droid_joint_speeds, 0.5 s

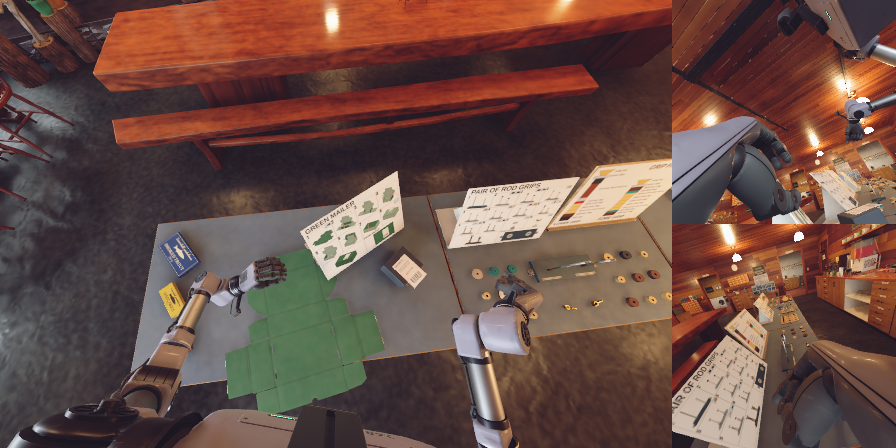R joints -28 23 128 -29 -73 131, 373 -444 1139, 74 -2 -68, -8 -100 -5, 0, tips 21 44 81, 20 46 124, 5 43 74, -11 40 66, -27 38 59. L joints -12 26 69 144 -86 -110, 302 203 1005, 29 -91 -30, -32 20 -92, 35, tips 15 -22 124, 23 -71 125, 5 -72 126, -13 -72 122, -33 -73 110. Torso joints 678. Base. Head 8 68. Camera 216 8 1766, 36 5 -93, 14 -99 0

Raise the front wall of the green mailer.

[-0.21, -0.39, -0.04, -0.27, 0.77, -0.61, 1.00, 0.000, 0.000, 0.000, 0.000, 0.000, 0.000, 0.000, 0.000, 0.000, 0.000, 0.000, 0.000, 0.000, 0.000, 0.000, -0.09, -0.10, 0.12, -0.01, 0.49, 0.51, 0.64, 0.000, 0.000, 0.000, 0.000, 0.000, 0.000, 0.000, 0.000, 0.000, 0.000, 0.000, 0.000, 0.000, 0.000, 0.000, 0.000, 0.000, 0.000, 0.000, 0.00, 0.00]
